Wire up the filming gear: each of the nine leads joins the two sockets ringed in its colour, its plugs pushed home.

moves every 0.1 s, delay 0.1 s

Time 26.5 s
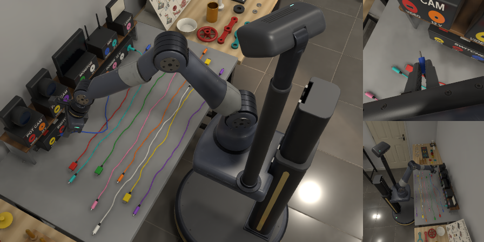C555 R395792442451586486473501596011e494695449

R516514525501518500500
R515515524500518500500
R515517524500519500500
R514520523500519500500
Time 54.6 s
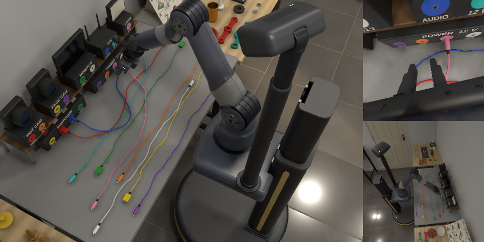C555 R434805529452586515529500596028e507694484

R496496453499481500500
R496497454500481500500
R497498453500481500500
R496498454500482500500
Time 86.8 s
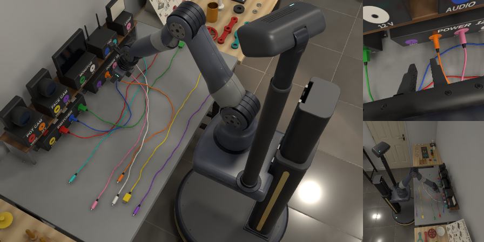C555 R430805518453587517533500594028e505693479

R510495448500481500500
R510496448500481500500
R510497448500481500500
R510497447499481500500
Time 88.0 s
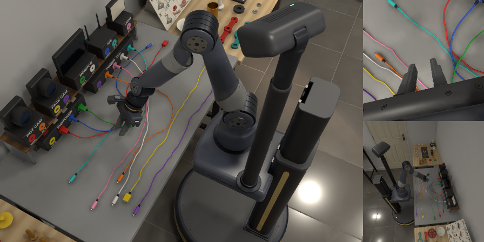C555 R442803449456587475450500587028e514682456

R509503448500481500500
R509504449499481500500
R509505449499481500500
R509506449499481500500
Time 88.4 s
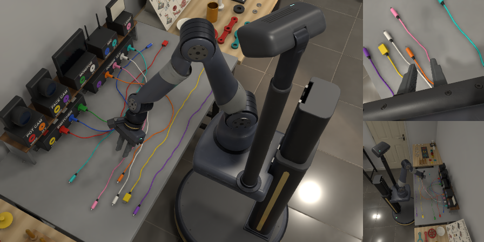C555 R446805426466587464427500569028e512683449

R509507449500482500500
R510509449500484500500
R510510451499486500500
R507513462499491500500
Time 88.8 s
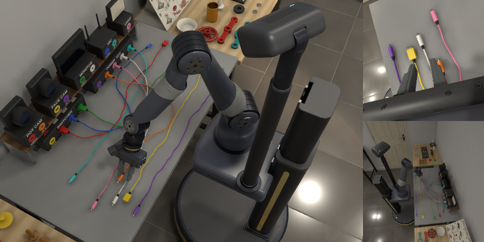C555 R449808405475587457413500550028e508686440

R505515475
R502510488
R501502497
hold
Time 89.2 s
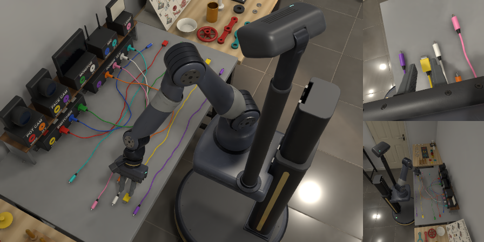C555 R451814393479587455410500543028e504689433

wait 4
R500500502
hold
hold
hold
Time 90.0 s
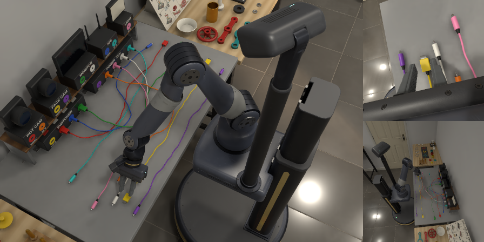C555 R451814393479587455410500543028e503690433

R501509500
R501519499500499500500
R501520500
R501516500
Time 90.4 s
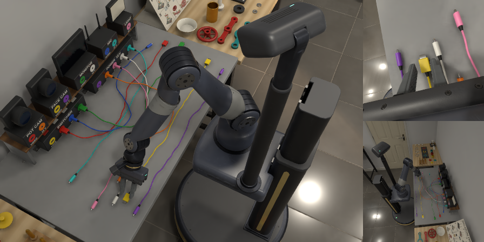C555 R451818393479587455409500542028e500692431

R501511501
R501508501
hold
hold
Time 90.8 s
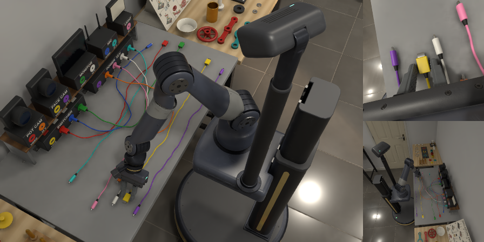C555 R451824393479586454409500542028e496696430

hold
R501500500500500500472
hold
hold
hold
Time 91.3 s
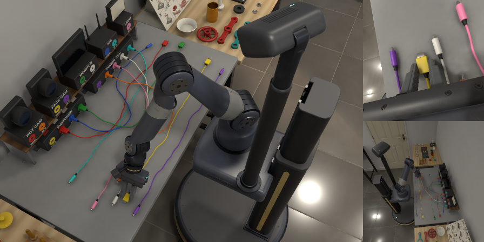C555 R451824393479587454409500542021e496696430

hold
hold
R500488501
R498475502500501500500
R492467507500506500500
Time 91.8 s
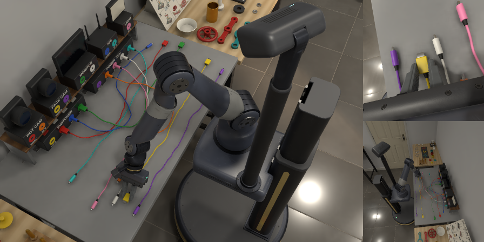C555 R451823393479587455409500542020e497695430

R486465512500511500500
R481471516500515500500
R478480518500518500500
R476487519500519500500
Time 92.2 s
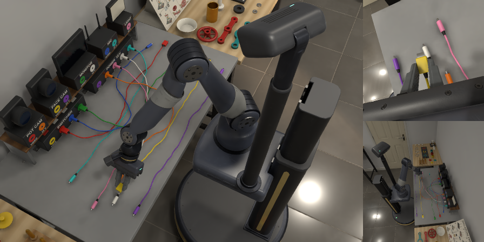C555 R446808397473587458416500555020e506687435

R476490521500519501500
R475492521500519501500
R475494521500519500500
R475496521500519500500
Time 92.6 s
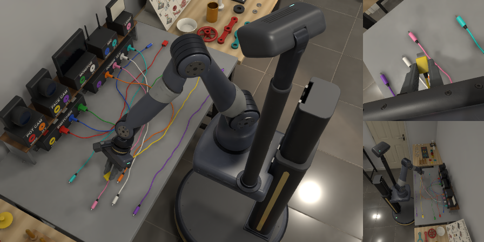C555 R435804406462587468435500576020e507686437

R475496522500519500500
R475497521499519500500
R476499521499519500500
R476502521500519501500
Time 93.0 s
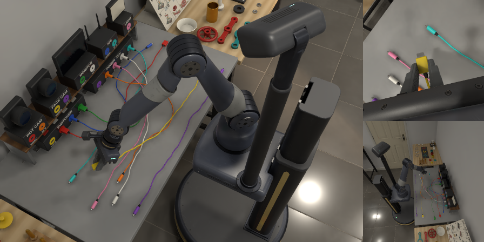C555 R423802415455587480460500591020e504688439

R475502522500519501500
R475504521500519500500
R476506521500519500500
R477509521500519500500
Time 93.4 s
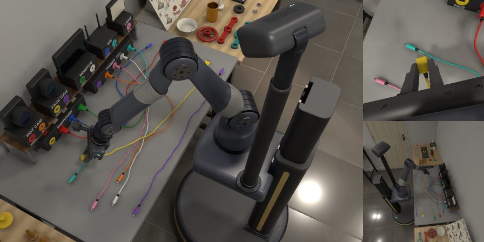C555 R412804425451587493487500599020e498692439

R477511521500519500500
R477512519500519500500
R478513519500519500500
R477513519500519500500
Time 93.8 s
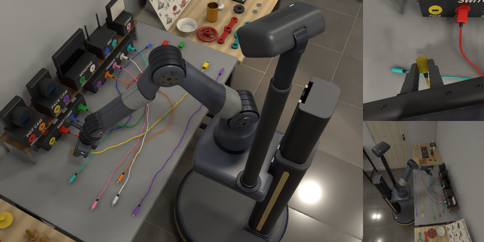C555 R401809433451587508516500599020e490699438

R476512518500518501500
R472512519500516501500
R469512520500512500500
R473509516500506500500
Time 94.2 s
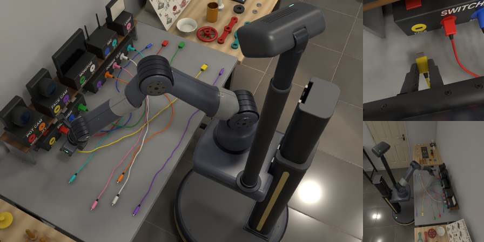C555 R390815442455587521541500591020e481709438

R482505510
R491501506
hold
hold
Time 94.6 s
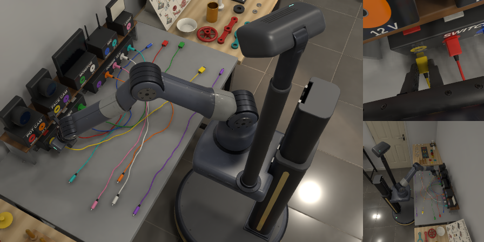C555 R381818447456587523546500589020e475717440

hold
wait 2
R502498499
hold
hold
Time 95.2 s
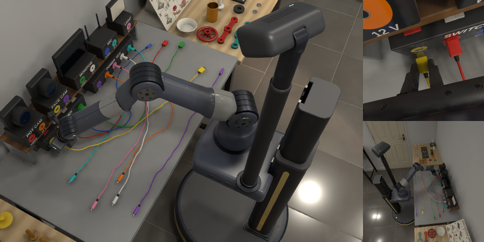C555 R381818447456587523546500589020e475717440

hold
R499499502
R497499503
R496500504
R494499504
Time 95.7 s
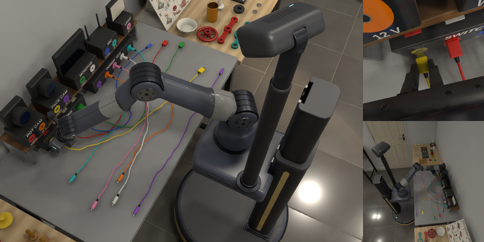C555 R381818447456587523546500589020e475718440

R493498504
R492498505
R490498506
R488498507
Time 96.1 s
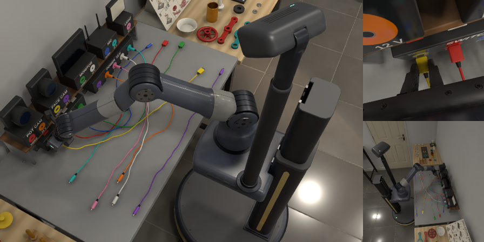C555 R378817448457587523546500589020e473719441

R491497505
R492498505
R496499502
R501499500
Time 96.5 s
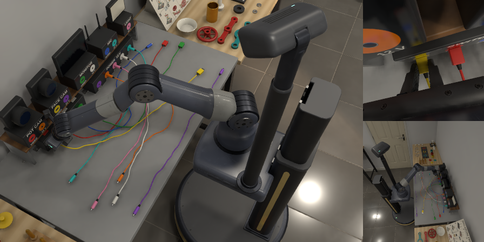C555 R378817448458588523546499589020e473721441

R502500500
hold
hold
R502499501500500500510
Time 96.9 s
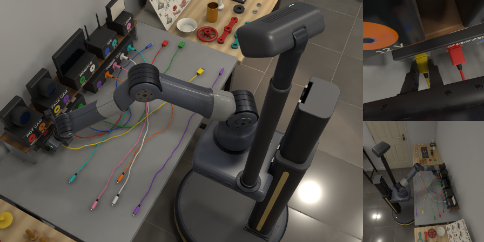C555 R378818448456587523546500589020e473719441

R502499500500500500508
hold
R501499500
hold
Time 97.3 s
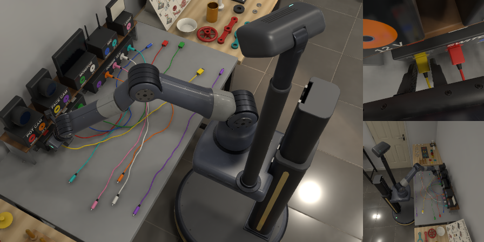C555 R378818448456587523546500589028e473719441

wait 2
R506489498
R512480497
R524474501500502500500
R536475508500504500492
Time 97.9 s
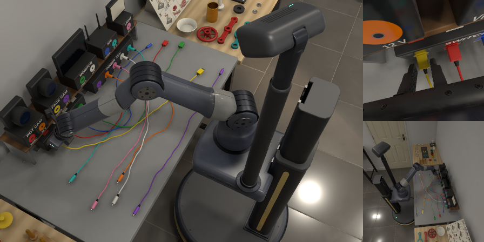C555 R380814448456587523546500589028e476715441

R543479517500507500500
R547486523500510500500
R548492527500512500500
R548494529500514500500
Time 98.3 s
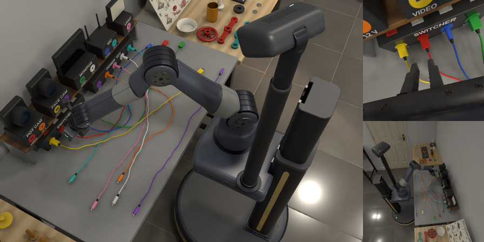C555 R398805454458586527555500584020e487701443

R547496529500514499500
R548497529500514499500
R548497530500515499500
R548497530500515500500
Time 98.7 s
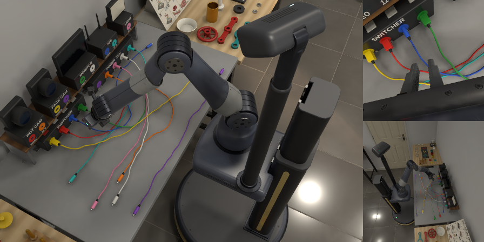C555 R416804465463587534569500573020e498692447

R547498530500514500500
R547498529500514499500
R548498529500515499500
R547499529500514500500
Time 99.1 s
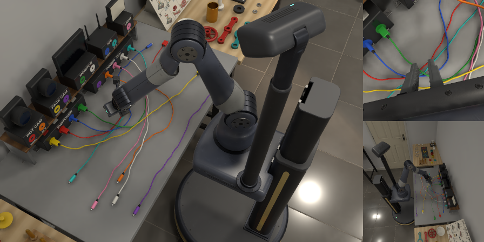C555 R439803479473587542584501554020e507686451

R547499529500514500500
R547499530501514499500
R547499529501514499500
R547500529500514500500
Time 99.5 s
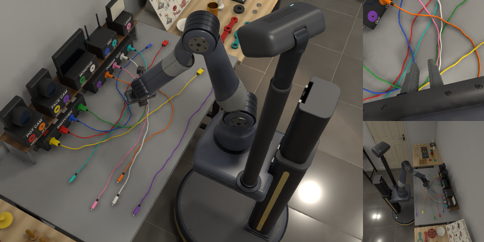C555 R457802490481587546593501537020e516681456

R547500529500514500500
R547500529500515499500
R546501529500514499500
R547502529501514500500
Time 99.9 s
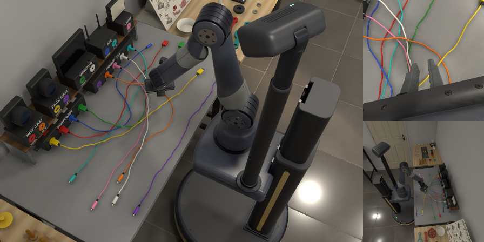C555 R480802504493587549599500514020e524679460

R547502529501514500500
R546502529500514500500
R546503529500514500500
R546504529500514499500
